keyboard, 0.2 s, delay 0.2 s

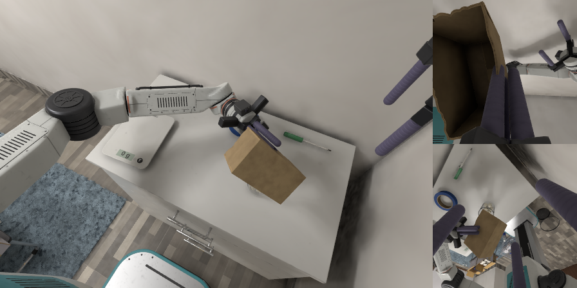R 311 312 214, 0 100 0, 89 0 -45, 116. L 130 466 273, 49 -25 -84, 64 -54 54, 9. Camera 682, 0 86 52, 100 0 0

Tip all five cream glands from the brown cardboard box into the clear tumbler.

L> a1 f1 w2 k1 x8
